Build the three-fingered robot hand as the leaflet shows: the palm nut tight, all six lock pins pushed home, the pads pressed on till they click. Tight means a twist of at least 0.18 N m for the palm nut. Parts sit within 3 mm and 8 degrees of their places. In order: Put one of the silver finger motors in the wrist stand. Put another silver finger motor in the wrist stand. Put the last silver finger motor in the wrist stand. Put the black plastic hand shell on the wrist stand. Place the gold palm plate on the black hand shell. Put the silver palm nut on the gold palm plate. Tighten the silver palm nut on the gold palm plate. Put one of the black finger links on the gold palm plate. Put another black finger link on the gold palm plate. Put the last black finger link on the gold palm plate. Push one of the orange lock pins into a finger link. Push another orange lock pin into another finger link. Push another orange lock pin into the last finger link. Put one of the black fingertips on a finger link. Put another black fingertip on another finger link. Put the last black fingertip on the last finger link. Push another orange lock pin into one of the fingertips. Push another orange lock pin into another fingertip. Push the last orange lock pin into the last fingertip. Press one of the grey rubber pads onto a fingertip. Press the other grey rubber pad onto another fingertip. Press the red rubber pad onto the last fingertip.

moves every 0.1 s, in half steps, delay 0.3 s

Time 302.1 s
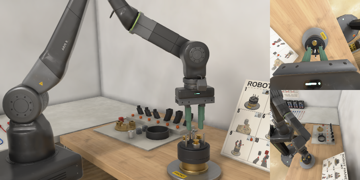C511 R543578479500600500401500487027e471461491

R469522610500504500540
R467522611500504500540
R468522613502504499535
R468522613502504499500
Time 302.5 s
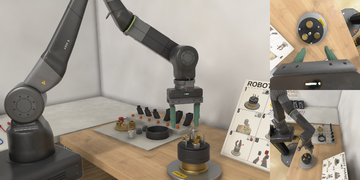C511 R537582501500600500401500489067e469461501

R467522611
R469522610501504502500
R469522610
R469522610502504499500
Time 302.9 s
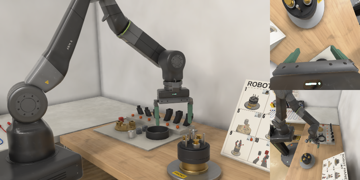C511 R531587525500600499400500492109e467463514

R469524606502504499500
R470526596
R478528576
R484528553502502499500
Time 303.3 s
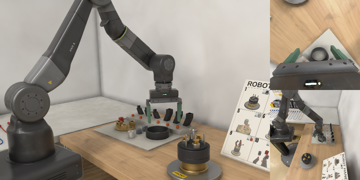C511 R524593550500600500400500495109e465467527

R490524530
R495518512
R498510501
hold
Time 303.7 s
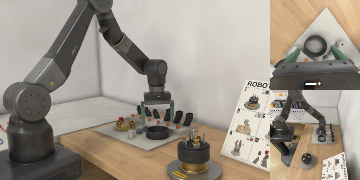C511 R520599565500600500400500496109e465472536

hold
hold
hold
hold
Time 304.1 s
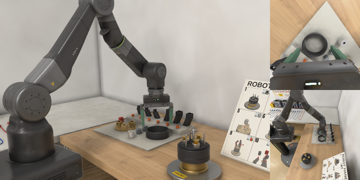C511 R520601565500600500400500496109e465473536

R499500498
hold
hold
R499498498
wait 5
R497510499
R497522499
R500534500
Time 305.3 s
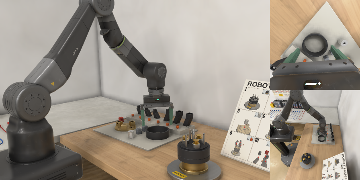C511 R520601565500600500400500496109e466473536

R500538500
R497532499
R497522499
R499510498
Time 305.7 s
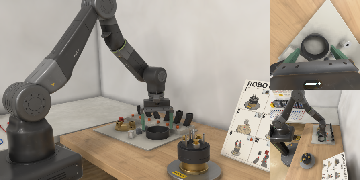C511 R520608565500600500400500496109e468477539

hold
hold
hold
R497498499500500500460
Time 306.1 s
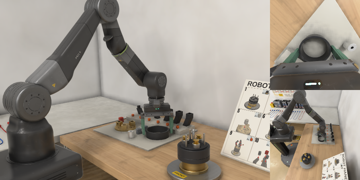C511 R520611565500600500400500496109e470479540

R497498499500500500460
R497498499500500500460
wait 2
R500500500500500500490
R500492500500500500490
R499480498500500500490
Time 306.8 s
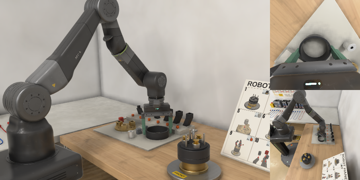C511 R520611565500600500400500496103e469479540

R500458491500502500500
R503438480500506500500
R509420464500512500500
R513410446500518500500
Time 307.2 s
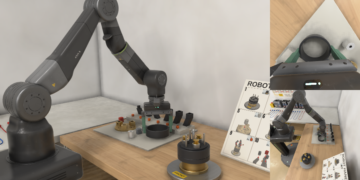C511 R520607565500600500400500497102e468476538

R516408434500524500500
R517412424498526501500
R521422418498526501500
R523436409500526500500
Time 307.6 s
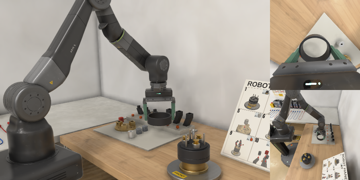C511 R523588554500600501401500510102e462465526

R526450401500528500500
R527462394498530501500
R529474391498530501500
R530484388499528498500
